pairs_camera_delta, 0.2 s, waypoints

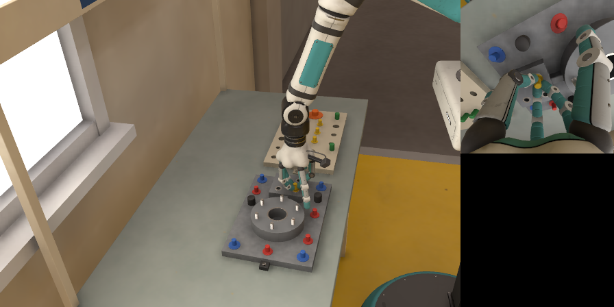R 190 91 1401, 8 82 56, -99 2 12, 7, tips 0 -11 145, 92 -30 144, 7 10 146, -7 9 146, -91 -30 144. Base. Camera 942, -8 -82 -56

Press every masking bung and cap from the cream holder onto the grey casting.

position x=+1 y=+7 z=+5 rotation rx=+0.0 ry=+0.0 rz=-0.1 grip=-7 thumb thumb_x=+0 thumb_y=+18 thumb_z=-12 index index_x=-2 index_y=+1 index_z=+1 middle middle_x=-11 middle_y=-15 middle_z=-12 ring ring_x=+11 ring_y=-15 ring_z=-11 little little_x=+1 little_y=+0 little_z=+1 | base forward=+0 left=+0 turn_left=+0.0
